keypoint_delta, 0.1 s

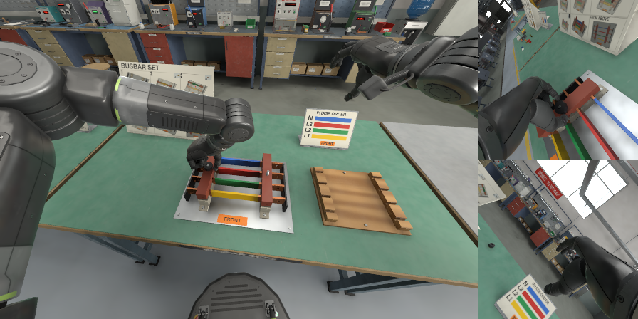R 267 162 428, 6 77 64, -29 -60 75, 79, tips 15 0 125, 24 94 125, 7 94 125, -10 40 66, -22 39 59. L -99 387 330, 1 100 -1, 96 -1 -30, 21, tips 15 -22 124, 15 -72 125, 7 -43 74, -10 -40 66, -21 -39 59. Base. Camera 482, 0 74 68, 100 0 0

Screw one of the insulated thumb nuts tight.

R500500500501502496498497503t500500500i500500500m500500500r500500500l500500500 L500500500494500501505500498t500496500i500505500m500500500r500500500l500500500 B500500500
